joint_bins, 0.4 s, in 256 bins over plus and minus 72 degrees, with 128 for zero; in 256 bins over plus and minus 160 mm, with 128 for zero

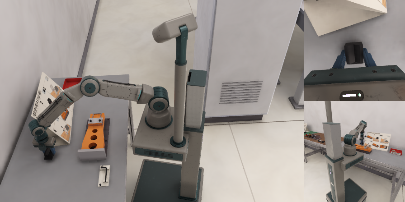R joints -15 64 26 63 -33 62 128, 649 290 37, 1 -9 -100, -99 -13 0, 43. Torso joints 546. Base. Camera -200 1219 1356, 18 -73 -66, -98 -21 -4

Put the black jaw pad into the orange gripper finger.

128 126 128 128 129 130 127 77 128 128 128 128
